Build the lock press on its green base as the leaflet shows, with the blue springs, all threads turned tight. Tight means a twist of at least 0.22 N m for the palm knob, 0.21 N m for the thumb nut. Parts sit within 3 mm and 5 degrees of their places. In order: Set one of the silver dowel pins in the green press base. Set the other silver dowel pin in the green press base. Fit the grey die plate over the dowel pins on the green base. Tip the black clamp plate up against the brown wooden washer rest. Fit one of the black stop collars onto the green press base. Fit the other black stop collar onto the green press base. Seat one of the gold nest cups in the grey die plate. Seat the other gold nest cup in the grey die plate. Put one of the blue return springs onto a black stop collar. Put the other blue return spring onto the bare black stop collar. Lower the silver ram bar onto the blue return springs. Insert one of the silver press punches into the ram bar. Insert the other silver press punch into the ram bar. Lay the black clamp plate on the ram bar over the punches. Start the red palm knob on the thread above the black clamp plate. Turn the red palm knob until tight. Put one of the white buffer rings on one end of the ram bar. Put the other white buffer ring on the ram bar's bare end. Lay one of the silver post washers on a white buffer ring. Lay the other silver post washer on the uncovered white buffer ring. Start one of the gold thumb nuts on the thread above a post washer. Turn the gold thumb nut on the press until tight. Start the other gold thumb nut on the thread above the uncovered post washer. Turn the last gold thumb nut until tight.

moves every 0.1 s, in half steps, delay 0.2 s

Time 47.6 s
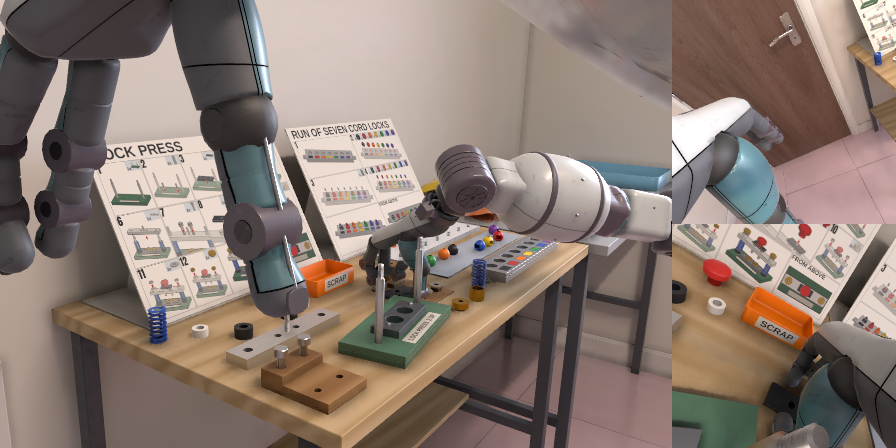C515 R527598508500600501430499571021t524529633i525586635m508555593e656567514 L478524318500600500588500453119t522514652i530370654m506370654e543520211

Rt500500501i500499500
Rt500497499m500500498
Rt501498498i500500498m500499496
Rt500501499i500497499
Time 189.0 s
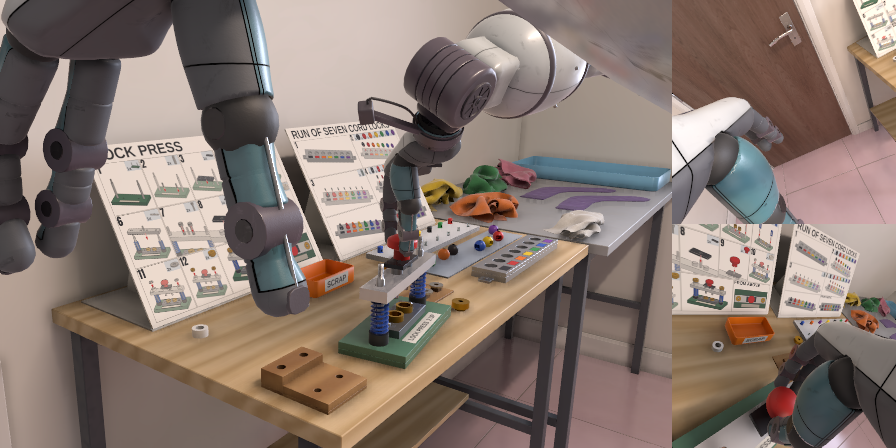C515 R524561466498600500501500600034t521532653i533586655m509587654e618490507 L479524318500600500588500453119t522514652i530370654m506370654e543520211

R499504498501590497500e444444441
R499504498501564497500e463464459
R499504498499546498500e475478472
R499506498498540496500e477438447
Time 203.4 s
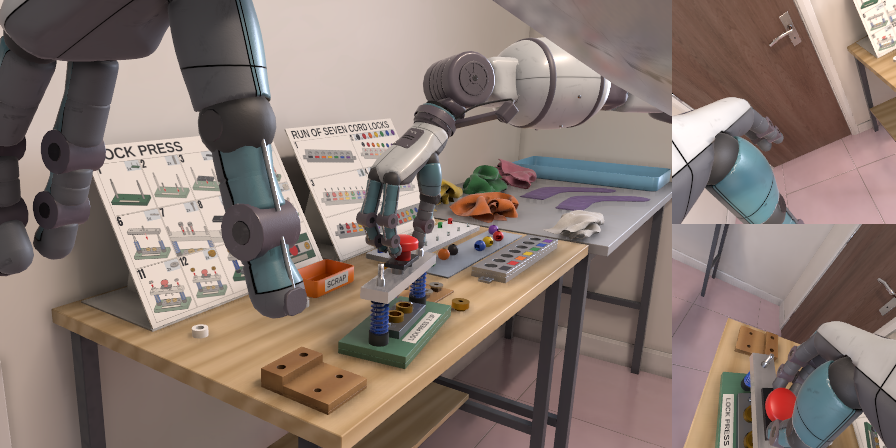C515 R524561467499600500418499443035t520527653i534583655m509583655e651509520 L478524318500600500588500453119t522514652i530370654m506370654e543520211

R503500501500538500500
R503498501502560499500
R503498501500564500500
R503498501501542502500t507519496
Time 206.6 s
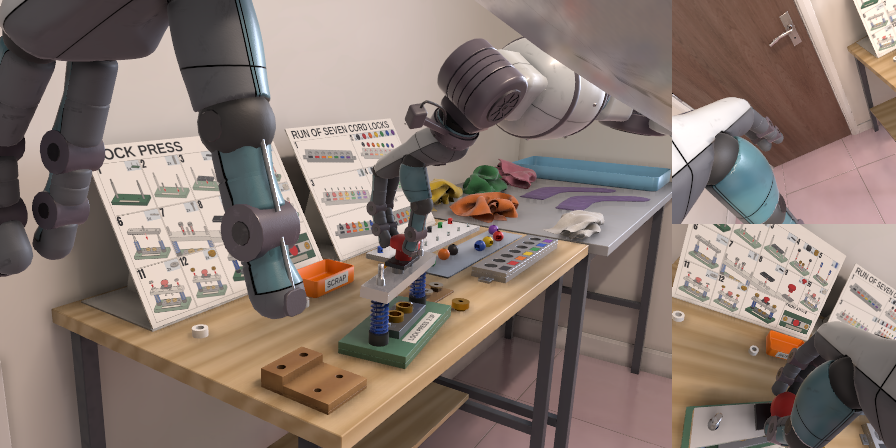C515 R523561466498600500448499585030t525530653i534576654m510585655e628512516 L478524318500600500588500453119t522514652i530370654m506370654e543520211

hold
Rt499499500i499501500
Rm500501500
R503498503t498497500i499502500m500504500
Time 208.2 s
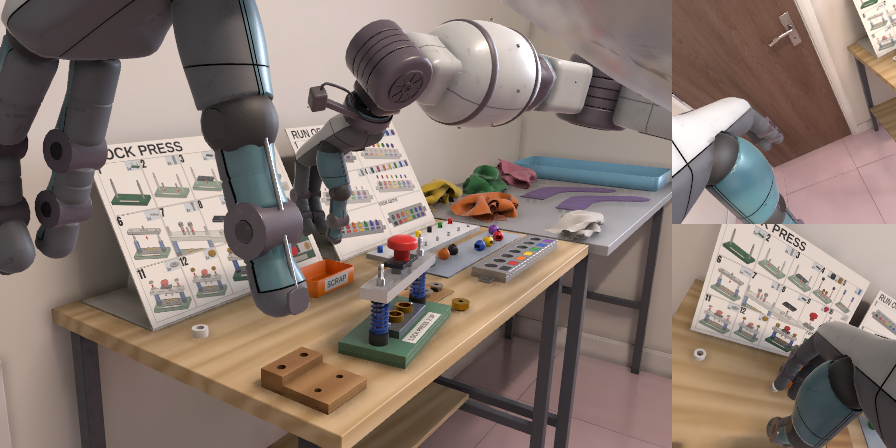C515 R493557464500600500447501585033t521530653i533585655m509584654e605509506 L479524318500600500588500453119t522514652i530370654m506370654e543520211

R401534492501496502500e432516453
R404540493e436516451
R407548492502498504500e440522452
R414560491502498504500e442532451
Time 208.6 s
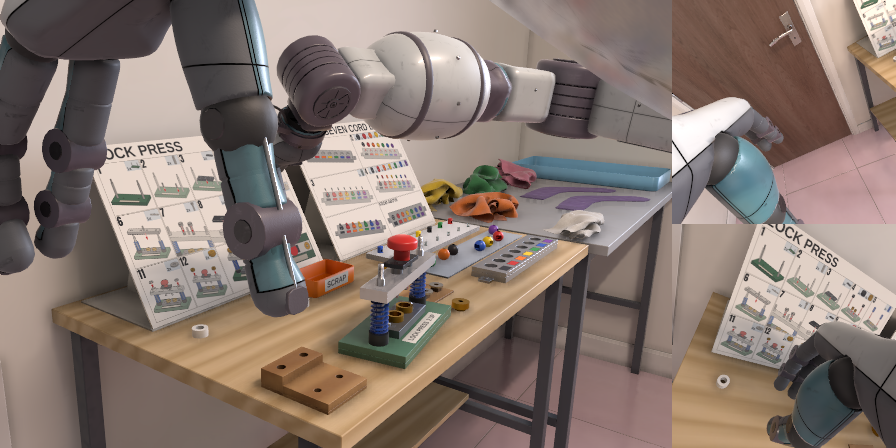C515 R470564463501600499446501584032t522532653i533585655m509585654e587513493 L478523318500600500588500453119t522514652i530370654m506370654e543520211

R428574494502498504500e451538458
R444576496502498504500e464540467
R464572498499498503500e481538482
R478558501499498503500
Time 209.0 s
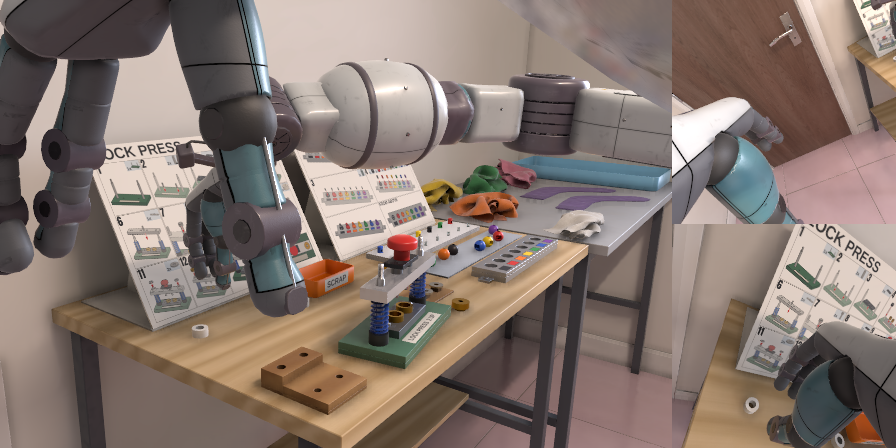C515 R456575462501600500445501583032t522532653i533585655m509585654e578518486 L478524318500600500588500453119t522514652i530370654m506370654e543520211

R492544501
R498530501
R500514500
hold
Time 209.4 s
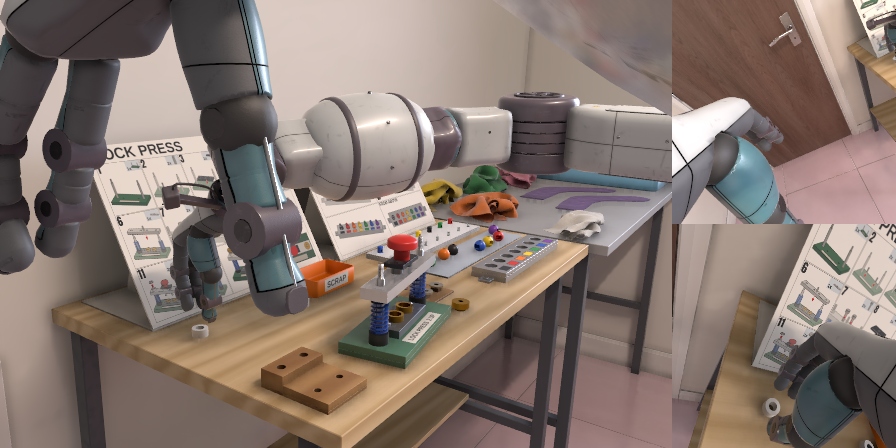C515 R452586461500600499444501583032t522532653i533585655m509585654e574524482 L478523318500600500588500453119t522514652i530370654m506370654e543520211

hold
hold
R495512509
R491524515
R492532512
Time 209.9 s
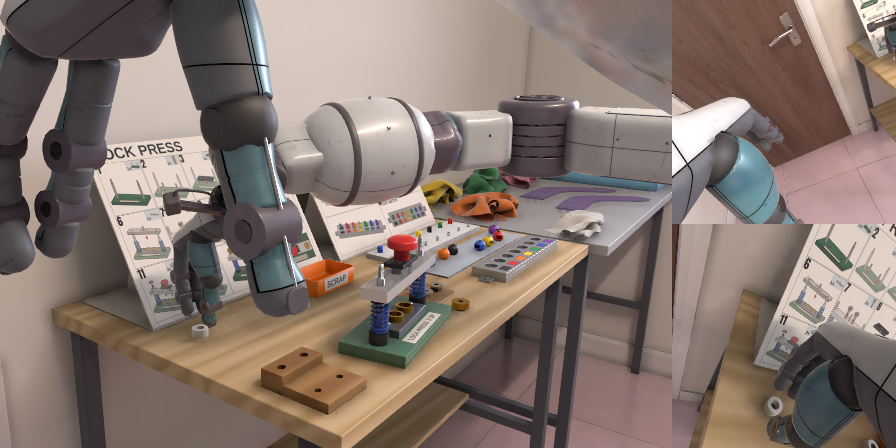C515 R451588462499600499444500583032t522532653i533585654m509585654e574526483 L479523318500600500588500453119t522514652i530370654m506370654e543520211

R496530506t500502500i500499500m500498500
R500524500t500506500i500495500m500495500
R500514500t500509500i500492500m500492500
Ri500490500m500490500
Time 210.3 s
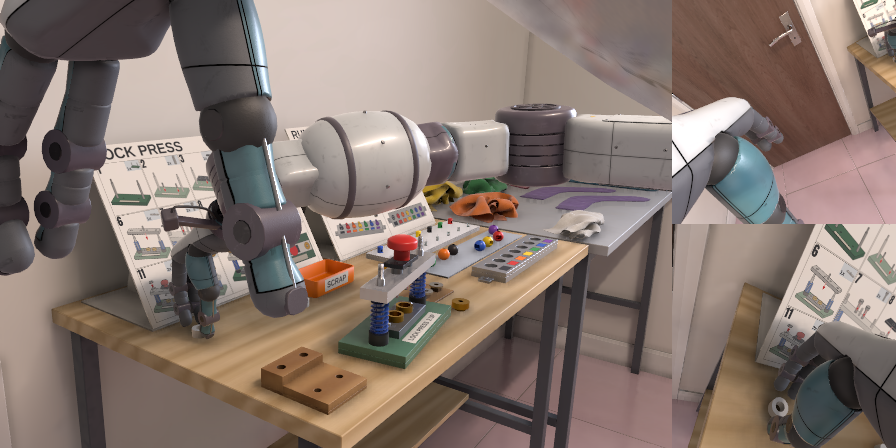C515 R450593464500600499444500583030t522533653i533584654m509583654e574529482 L478524318500600500588500453119t522514652i530370654m506370654e543520211

R500504500t500505500i500495500m500495500
Rt500502500i500495500m500496500
Rt500504498i500500499m500499499
Rt501507498i500498499m499498499
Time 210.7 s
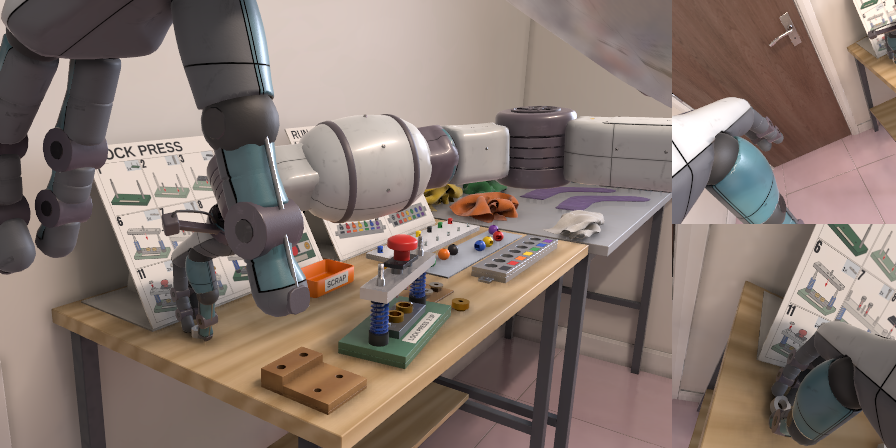C515 R450594463499600499444500583016t521539654i533575655m509575655e574530482 L479523318500600500588500453119t522514652i530370654m506370654e543520211

Rt501510497i499497499m499497498
R500500500e500492500
R501488502i499495499m500496499e501486502
R504472500502498499500m500496499e504480505
R518450497500492500500e517474519
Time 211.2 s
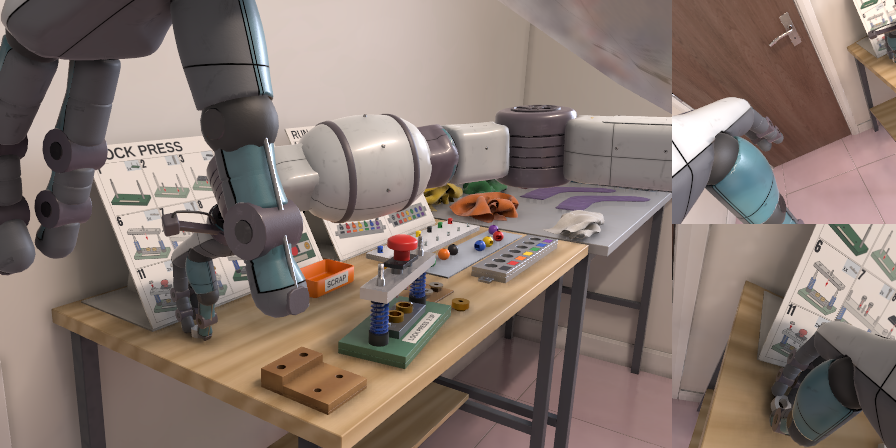C515 R450594463500600499444500583014t522541653i533575655m509575654e574529482 L479524318500600500588500453119t522514652i530370654m506370654e543520211

R534434492500488500500m500496498e531466532
R554428490500484500500e548462547
R574430484500482500500e558464554
R586436483500480500500e568466558
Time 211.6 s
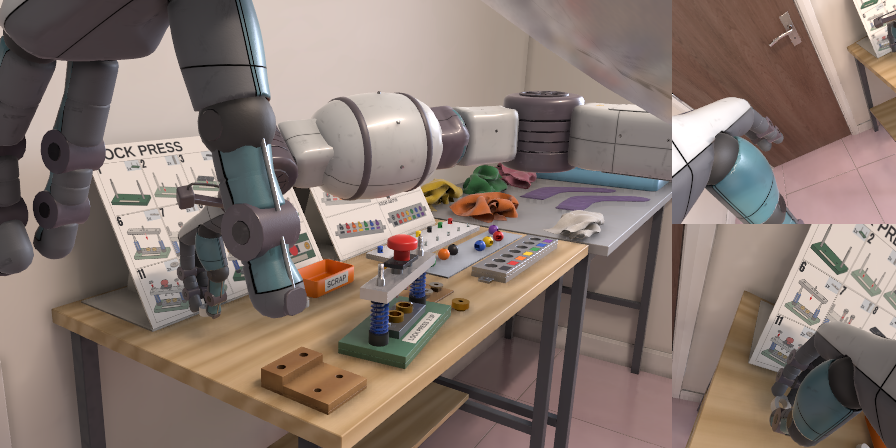C515 R457582462499600500438499578013t522541653i533575655m509574654e580522488 L478524318500600500588500453119t522514652i530370654m506370654e543520211

R592442482499480498500e572470556
R596448481499480498500e572472552
R600454479498480496500e573480549
R602458478498480496500e577482548
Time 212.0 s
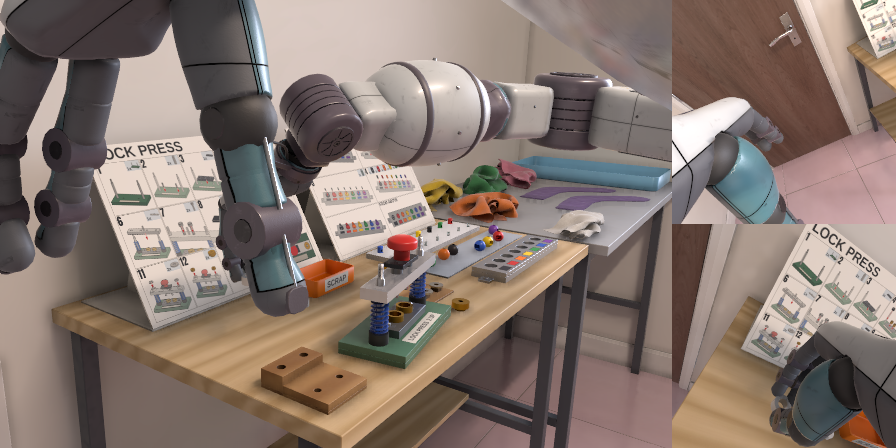C515 R475569458498600501427498569013t522541653i533575655m509574654e594516500 L479524318500600500588500453119t522514652i530370654m506370654e543520211

R602462480498480496500e575484542
R602464480499480498500e578486541
R602468478499480498500e577490537
R596476481498482496500e572490532
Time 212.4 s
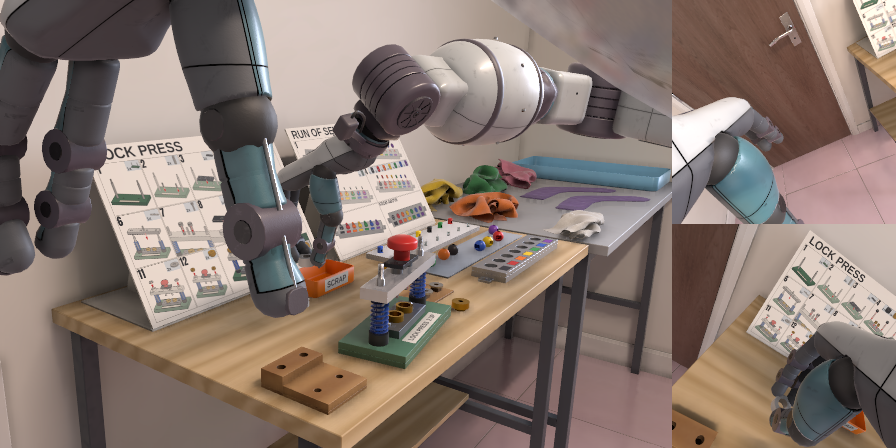C515 R493562454498600501419498559013t522541653i533575655m509574654e606513507 L478524318500600500588500453119t522514652i530370654m506370654e543520211

R586484483498484496500e566490526
R564494486497488497500
R542502491
R520506496499498498500
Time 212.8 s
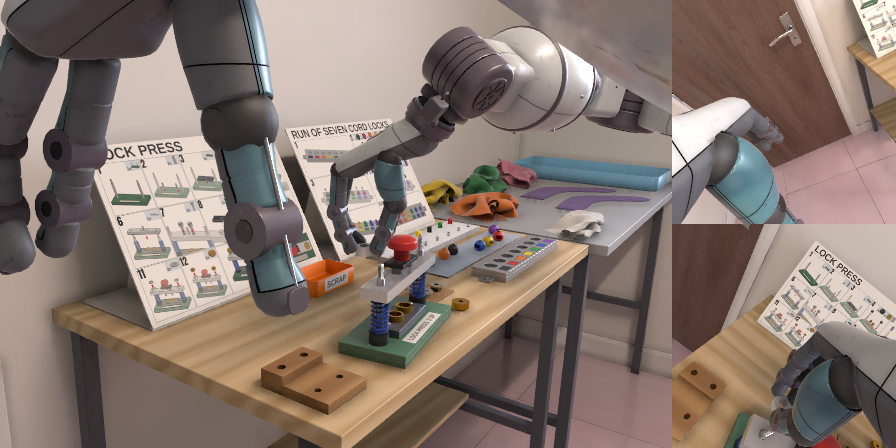C515 R512557450498600501413498549013t522541653i533575655m509574654e621511513 L479523318500600500588500453119t522514652i530370654m506370654e543520211

R506504499
hold
R500500500499500498500
R500500500
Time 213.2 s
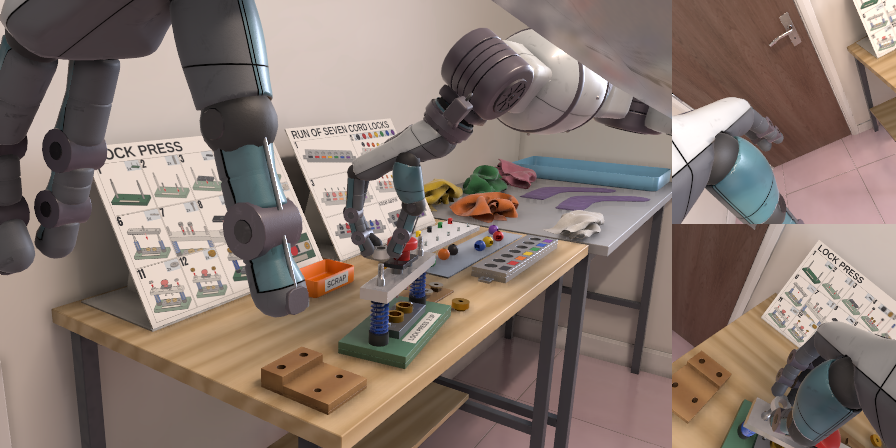C515 R516558449499600500412499547013t522541653i533575655m509574654e625511515 L478524318500600500588500453119t522514652i530370654m506370654e543520211

hold
R500508500500498500500
R500516500
R500524500500498500500
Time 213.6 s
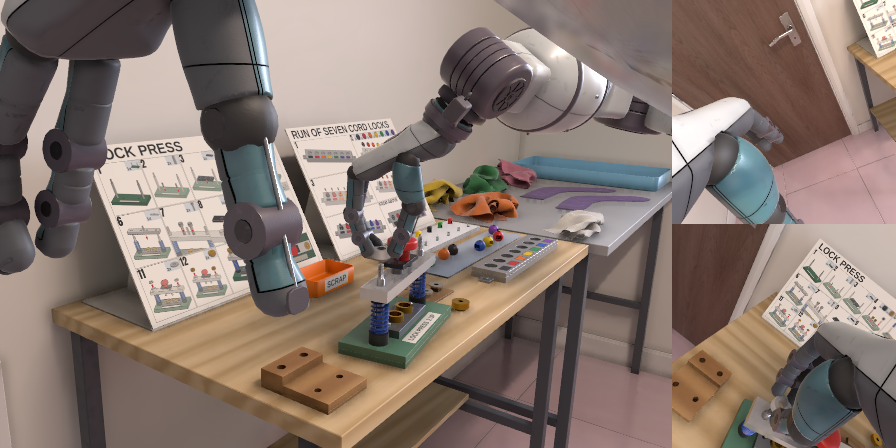C515 R516558449499600500412500547013t522541653i533575655m509574654e625511515 L478524318500600500588500453119t522514652i530370654m506370654e543520211

R500528500
R502530499
R500528500
R500524500
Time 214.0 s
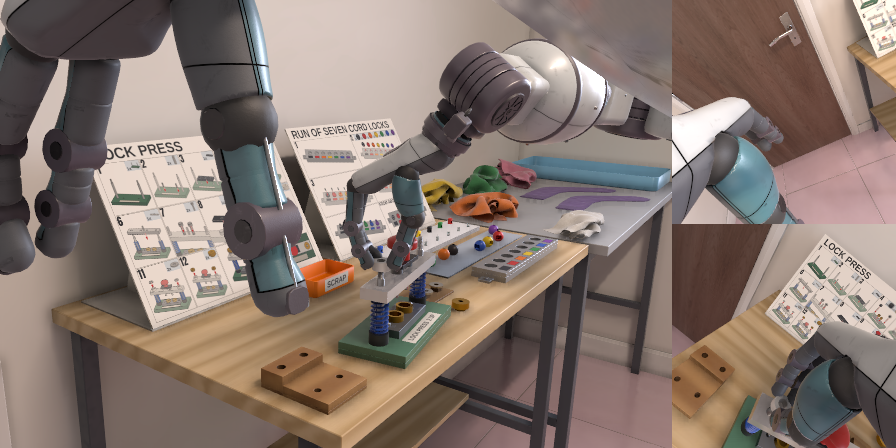C515 R516564449500600500411500546013t522541653i533575655m509574654e625515515 L478524318500600500588500453119t522514652i530370654m506370654e543520211

R500520500
R500514500
Rt499508498i499495498m500497499
hold
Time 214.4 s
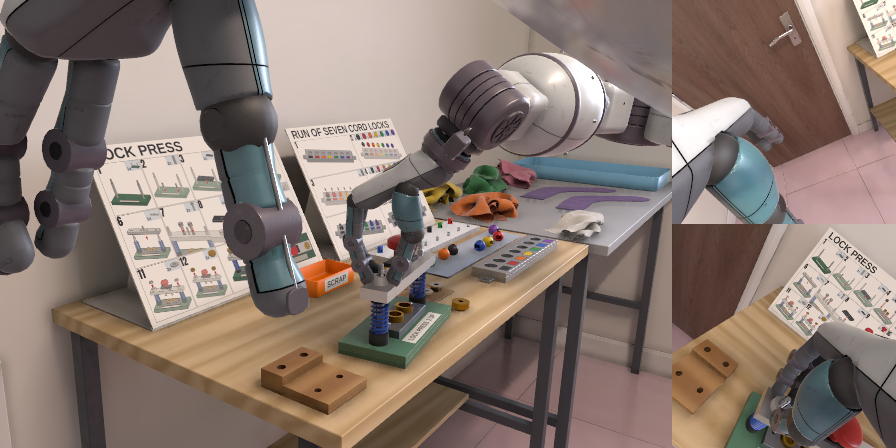C515 R516568449499600500411499546013t522541653i533575655m509574654e625517515 L478524318500600500588500453119t522514652i530370654m506370654e543520211

hold
Rt500504499i500498499m500498499
Rt501500500i500500501m500499500
Rt501500500i500501500m500501500
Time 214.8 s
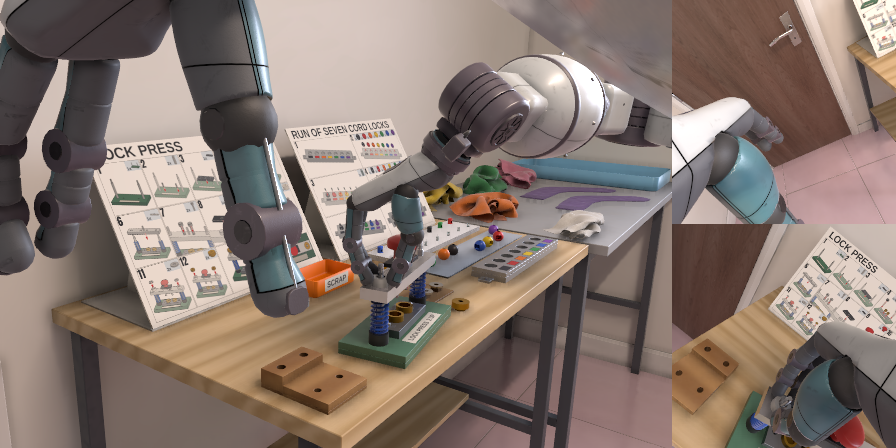C515 R516568449499600500411499546013t521540653i533575654m509574654e625517515 L478524318500600500588500453119t522514652i530370654m506370654e543520211

Rt500499500
Ri500501500m500501500
R500498500t500499500i500502500m500502500e503492501
R500482500t500495500i500506500m500506500e502482499
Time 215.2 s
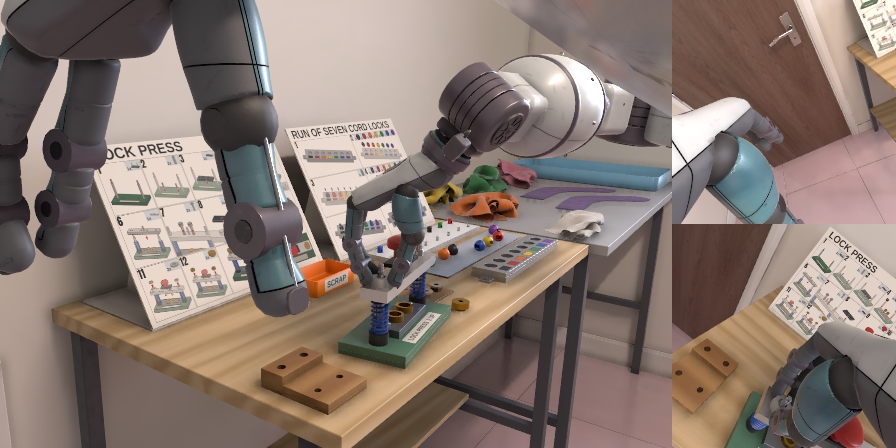C515 R516568449499600500411499546016t522539653i534576654m509575654e625517515 L479524318500600500588500453119t522514652i530370654m506370654e543520211

R498466505t500498500i500503500m500503500
R488452518t500496500i500504500m500504500
R478452535t500496500i500504500m500505500
R463456557
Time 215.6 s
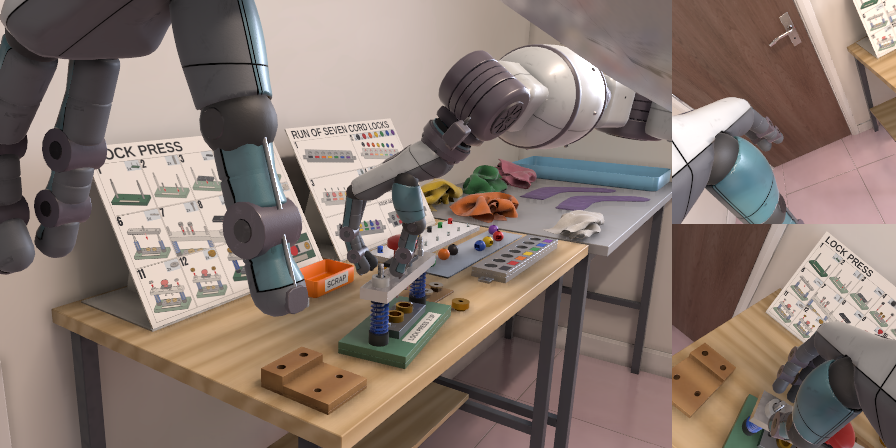C515 R515562451499600500411499546024t521535653i534580655m509580654e626514515 L479524318500600500588500453119t522514652i530370654m506370654e543520211

R452470575e504492500
R444488589e508498503
R442504592e503508503
R443522592e498514501
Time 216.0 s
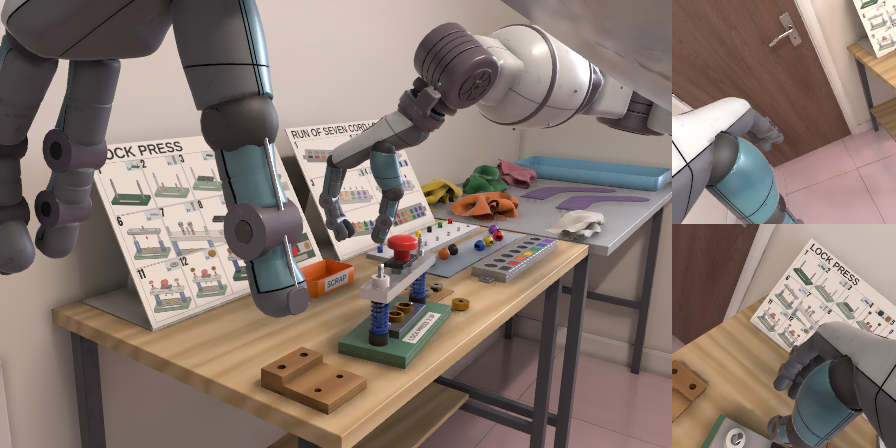C515 R506555465500600500411500546032t521532653i534584655m509584654e627512515 L479524318500600500588500453119t522514652i530370654m506370654e543520211

R446536586
R451552580
R456572571
R463584557e491536499
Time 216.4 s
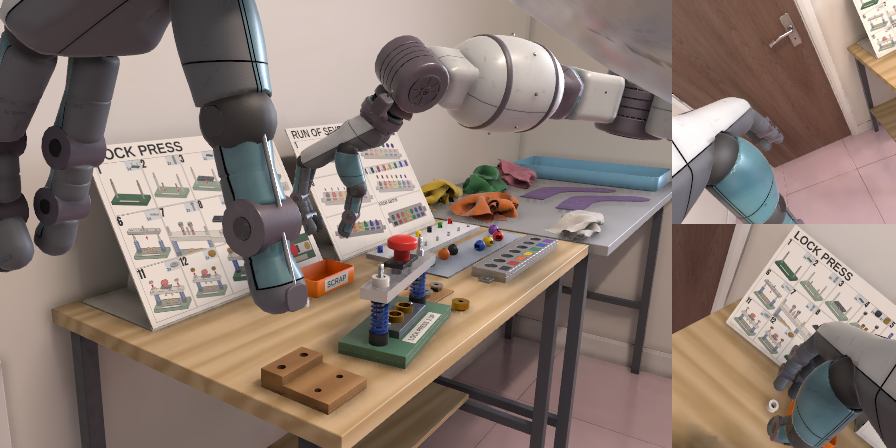C515 R495562483500600499411500546032t521532653i534584655m509584654e625516515 L479524318500600500588500453119t522514652i530370654m506370654e543520211

R473588544e491538499
R484582529e496534500
R491572515e500530500
R495550504
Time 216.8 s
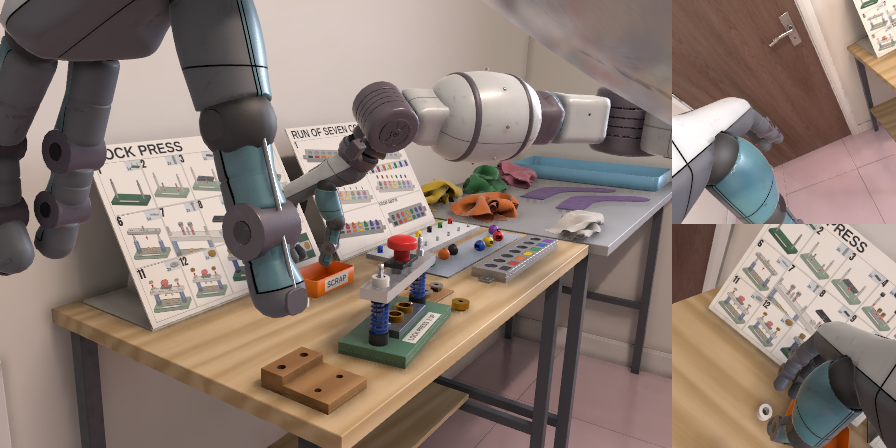C515 R489579493500600500411501546032t521532653i534584655m509584654e623524515 L478524318500600500588500453119t522514652i530370654m506370654e543520211

R500538500
R500518500
hold
hold
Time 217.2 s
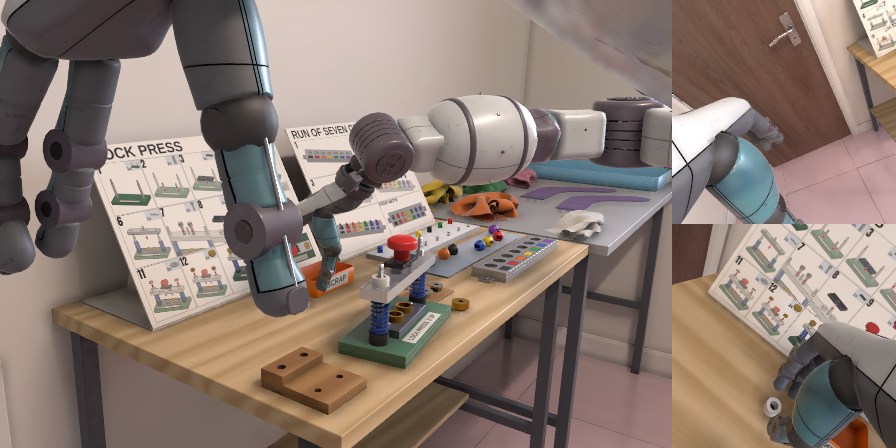C515 R489587494500600500411500546032t521532653i534584655m509584654e623526515 L478524318500600500588500453119t522514652i530370654m506370654e543520211

hold
R493512503
R485524506
R487532506
R493528503t500503500i500498500m500498500
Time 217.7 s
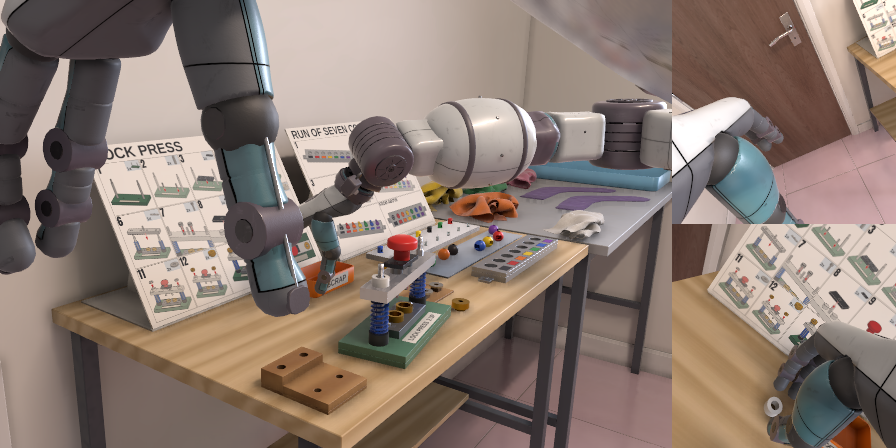C515 R488588494500600500411500546032t521532653i534584655m509584654e623527515 L479523318500600500588500453119t522514652i530370654m506370654e543520211

R498522501t500506500i500495500m500495500
R500514500t500509500i500492500m500492500
Rt500505500i500493500m500490500
R500504500t500504500i500495500m500495500
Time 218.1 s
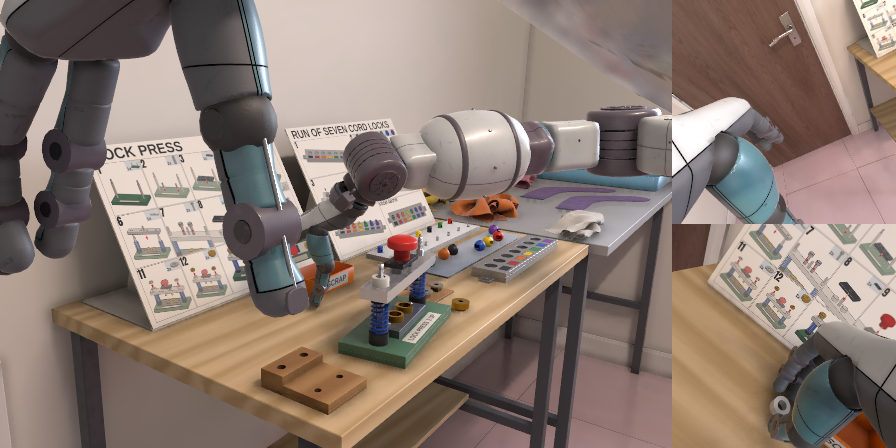C515 R487594495500600500411500546025t521536653i534581655m509581654e621530514 L478524318500600500588500453119t522514652i530370654m506370654e543520211

Rt500501500i500499500m500500499
Rt500504498i500499499m500500499
Rt501508498i499498499m500498499
Rt501510498i499496499m500496499
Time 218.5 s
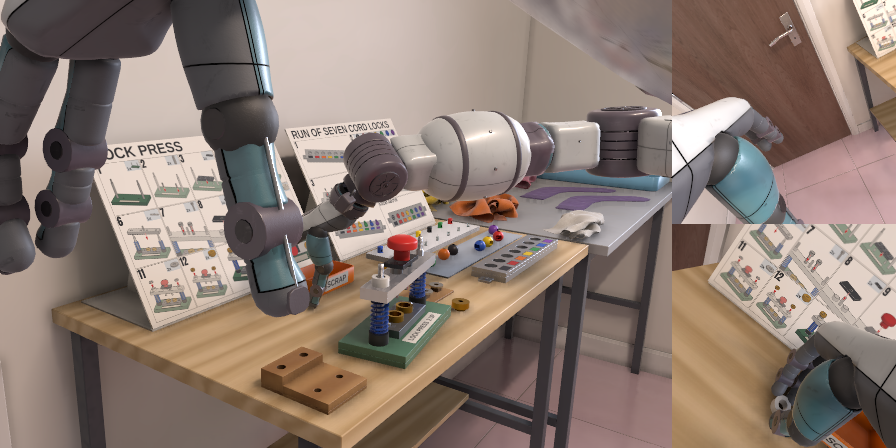C515 R487594495500600500411500546017t521538654i534576655m509576654e621530514 L479523318500600500588500453119t522514652i530370654m506370654e543520211

R501500502
R501486502i500495499m500496499e498488501
R500466500m500495499e501480502
R506438498e511470504
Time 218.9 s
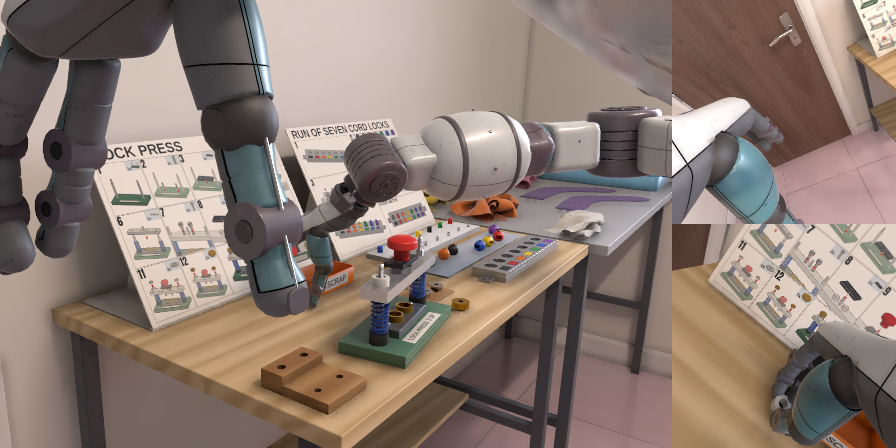C515 R487594495500600500411500546014t522541653i534576655m509575654e621531514 L479524318500600500588500453119t522514652i530370654m506370654e543520211

R514416496e518464506
R528402495e523462508
R542402491e533460510
R560410487e549460514
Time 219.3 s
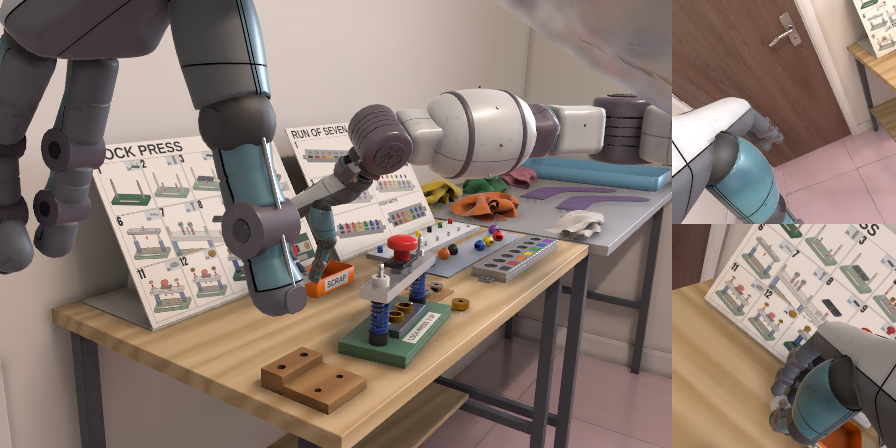C515 R488580494499600500411499546014t522541653i534575655m509575655e623525515 L478523318500600500588500453119t522514652i530370654m506370654e543520211

R572416486500502500500
R587432485
R596446481
R602460480e580486514
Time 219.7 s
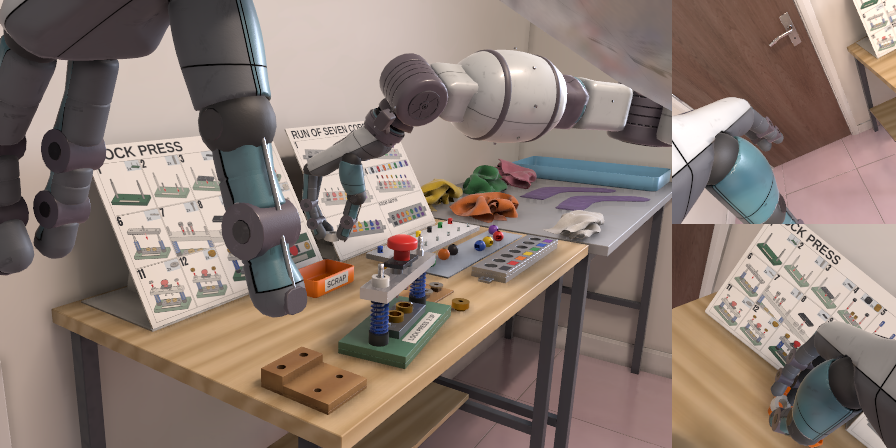C515 R501562492498600501412498547014t522541653i534575655m509575655e632517517 L478524318500600500588500453119t522514652i530370654m506370654e543519211

R607476480e585488511
R601490481
R588502482
R562516487
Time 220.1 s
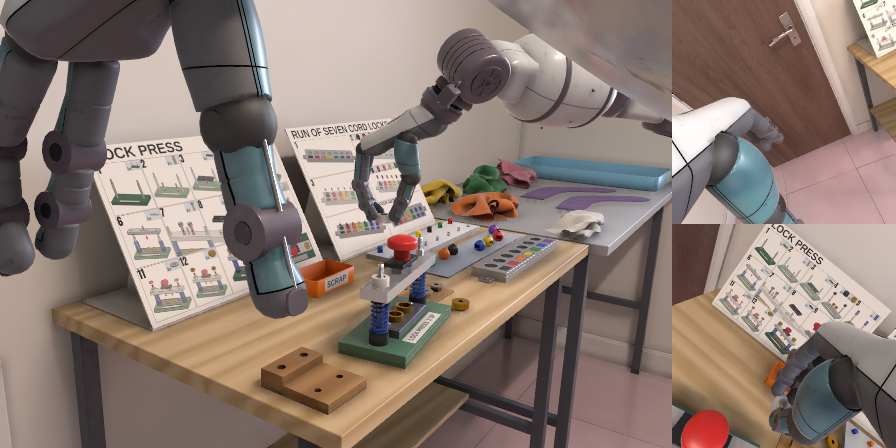C515 R522555487498600501412498547014t522541653i534575655m509575655e649515520 L478524318500600500588500453119t522514652i530370654m506370654e543520211

R536522493
R514518496
R504508498
hold
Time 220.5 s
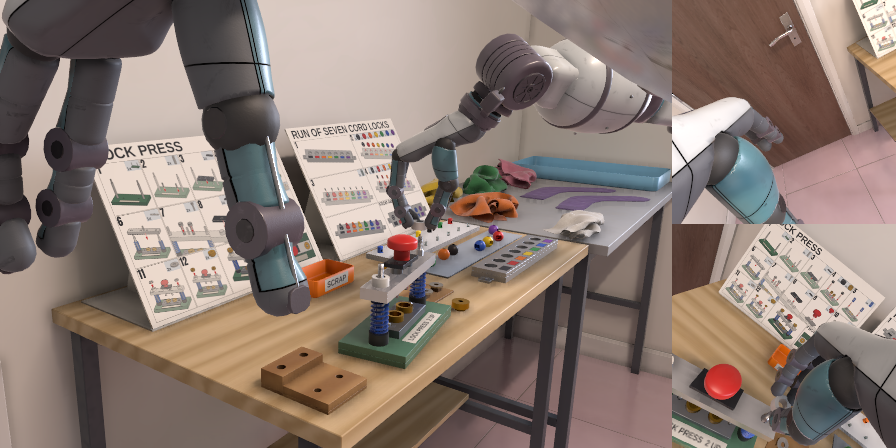C515 R534557485498600501412498547014t522541653i534575655m509575655e661517521 L479523318500600500588500453119t522514652i530370654m506370654e543520211

R500500500499500498500
hold
hold
R501508502
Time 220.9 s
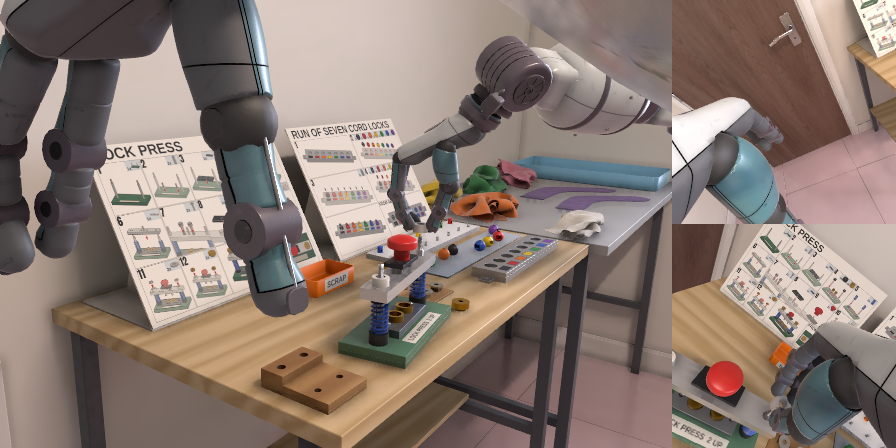C515 R534558485499600500412499547014t522541653i534575655m509575655e661517521 L479523318500600500588500453119t522514652i530370654m506370654e543520211

R503516501500498500500
R503524501
R500526500
R500528500
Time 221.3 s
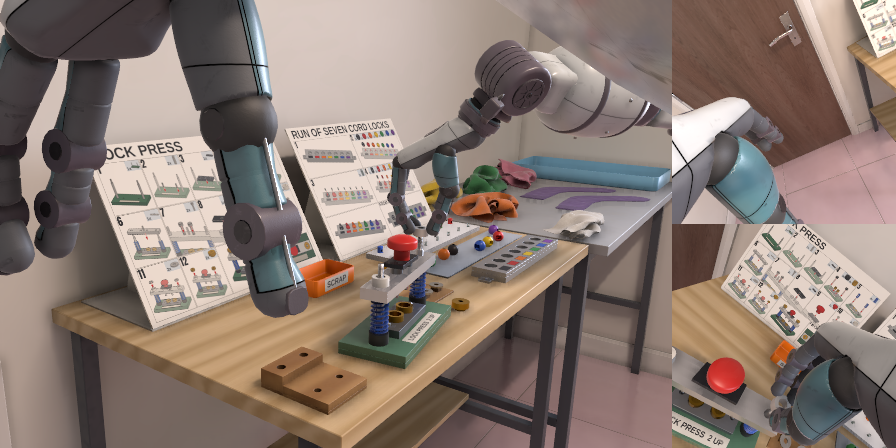C515 R534560485500600500411500546014t522541653i534575655m509575655e662518521 L478524318500600500588500453119t522514652i530370654m506370654e543520211

R500528500e504502500
R500526500
R500520500
R500514500
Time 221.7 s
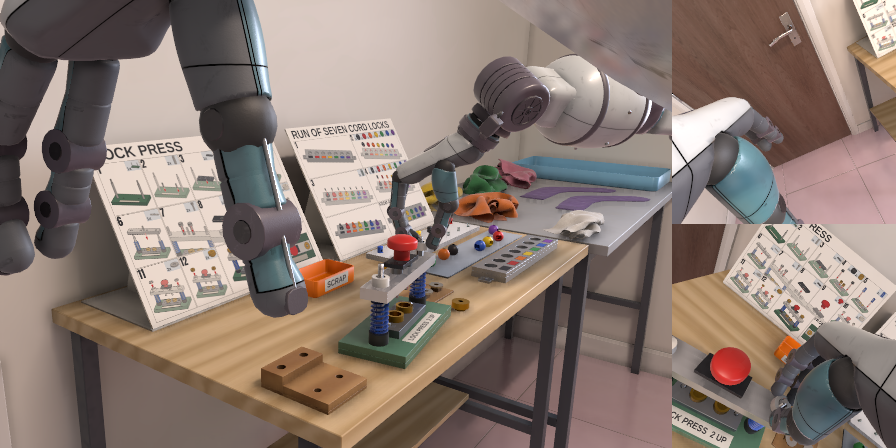C515 R534566485500600500411500546014t522541653i534575655m509575655e662519521 L478523318500600500588500453119t522514652i530370654m506370654e543519211

Rt499509498i499496499m499496498
hold
hold
Rt500504498i499498499m500498499
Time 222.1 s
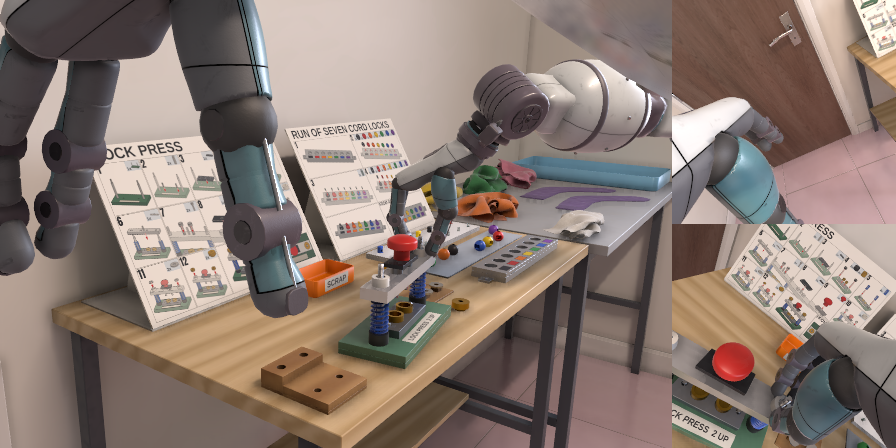C515 R534568485500600500411500546013t522541653i534575655m509575654e663520521 L478524318500600500588500453119t522514652i530370654m506370654e543519211

Rt500499500i501500500m501500500
Ri500501500
Rt500499500m500501500
Ri500501500m500501500
R500498500t500499500i500502500m500502500
R501488502t500495500i500505500m500506500
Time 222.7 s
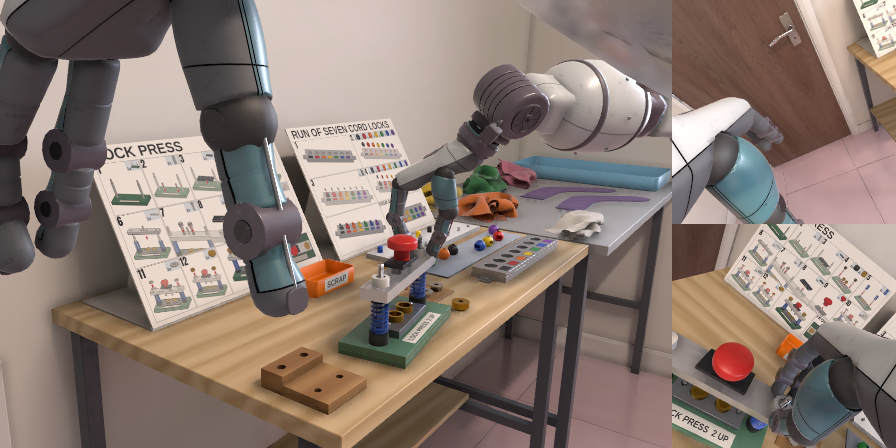C515 R534568485500600500411500546016t522539654i534576655m509575655e663520521 L478524318500600500588500453119t522514652i530370654m506370654e543519211

R504476509t500499500i500502500m500502500
R514476527500502500500t500497500i500504500m500504500
R524488546500504500500t500496500i499505500m500505500
R536506569500508500500i499504500
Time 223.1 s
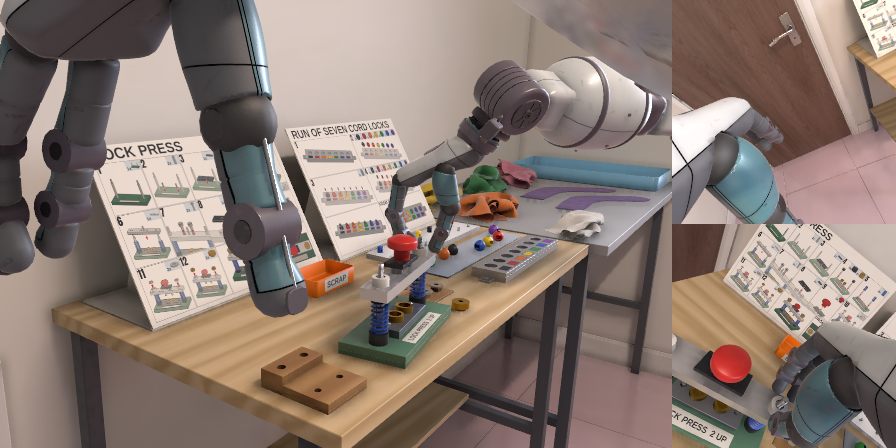C515 R534566486500600500411500546023t522536653i534580655m509580655e663519521 L478524318500600500588500453119t522514652i530370654m506370654e543519211

R544524583500510500500
R545546585500510500500
R539564577500508500500
R528574555500508500500e541514495
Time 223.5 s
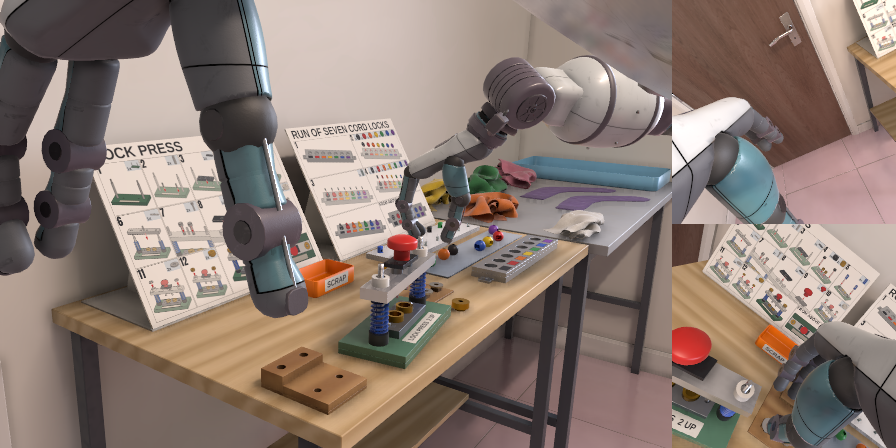C515 R541566498500600500414500550031t522532653i533584655m509584655e674521521 L478524318500600500588500453119t522514652i530370654m506370654e543519211

R518574536501508502500e524510496
R509560516
R505544507500504500500
R503522501
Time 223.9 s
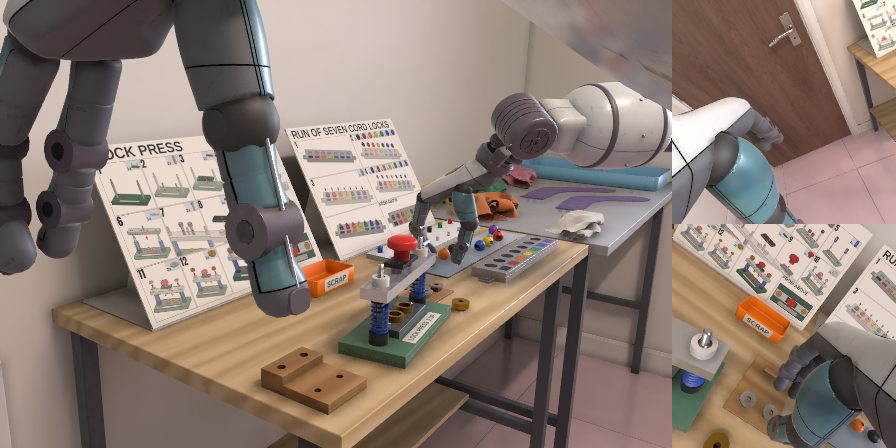C515 R547580511499600500417500555032t522532653i533584655m509585655e683525520 L479524318500600500588500453119t522514652i530370654m506370654e543520211

R500508500
hold
hold
R492512506
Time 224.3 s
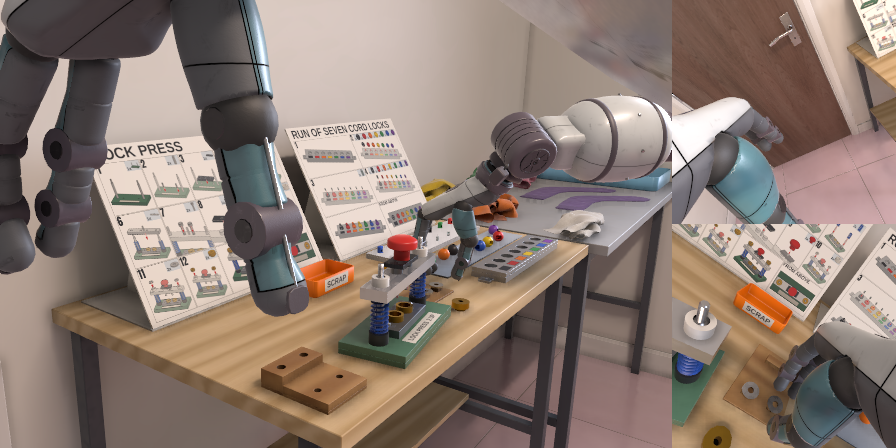C515 R548586511499600500418500557032t522532653i533584655m509585655e683526520 L478524318500600500588500453119t522514652i530370654m506370654e543520211

R486522508
R488530507
R493530503t500504500i500498500m500498500
R498524501t500507500i500494500m500494500
R500514500i500491500m500491500
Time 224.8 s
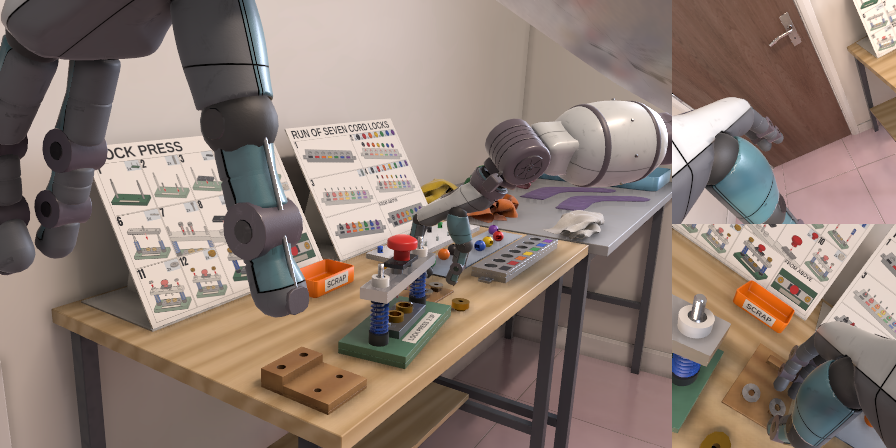C515 R546589513500600500418500557032t522532653i533584655m509585655e681527520 L478524318500600500588500453119t522514652i530370654m506370654e543520211

R500506500t500505500i500494500m500495500
Rt500505500i500494500m500494500
Rt500502499i500499499m500499499
Rt500506498i500498499m500497499
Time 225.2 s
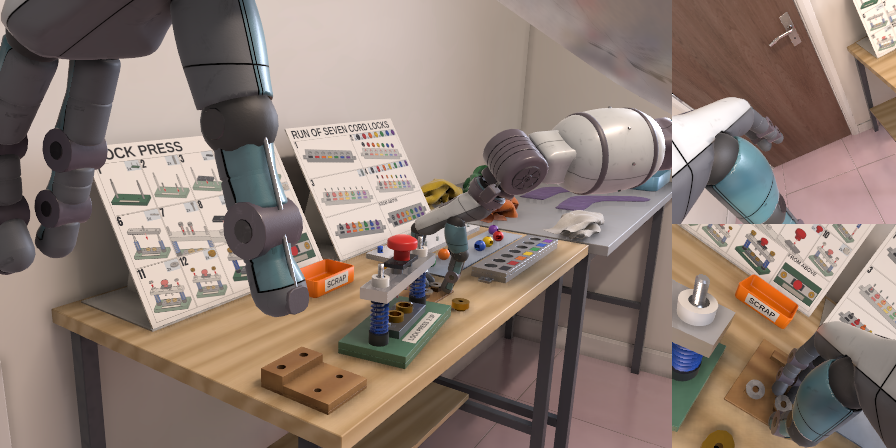C515 R546593513499600500418499557019t522538654i533577655m509577655e681528520 L479523318500600500588500453119t522514652i530370654m506370654e543520211

hold
Rt501507498i500497499
R500500500
R500488500
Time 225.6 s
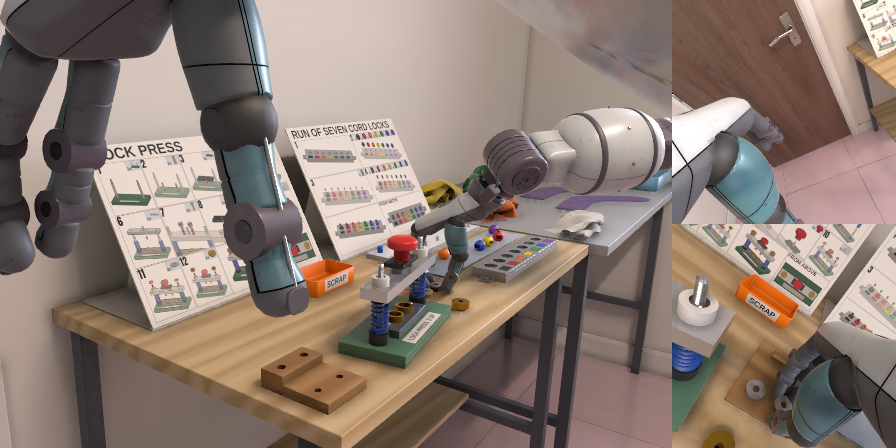C515 R546593513500600500418500557017t521538653i534576655m509576655e681528520 L479524318500600500588500453119t522514652i530370654m506370654e543520211

R499470498m499497499
R495444489501496502500
R490424476503494501500t500505499
R483412460502494499500t500504500i499498500e473474503
